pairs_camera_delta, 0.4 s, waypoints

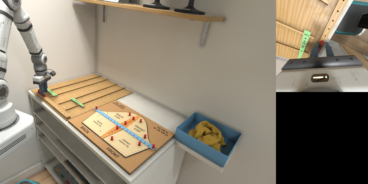R -614 -3 1190, -10 89 45, -19 43 -89, 24. Base. Camera 665, 10 -89 -45

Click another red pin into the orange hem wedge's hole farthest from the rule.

position x=-3 y=+19 z=+10 rotation rx=+0.1 ry=-0.1 rz=+0.0
